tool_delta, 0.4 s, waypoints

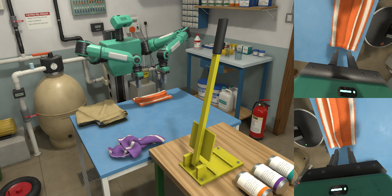R -94 633 1627, 2 100 -4, 47 -4 -88, 28. L 100 634 1724, 3 100 -4, -47 5 88, 28. Base. Camera 1586, -2 41 91, 100 5 0

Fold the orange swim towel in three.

R510520542507500500488 L511481543494500500488 B500500500
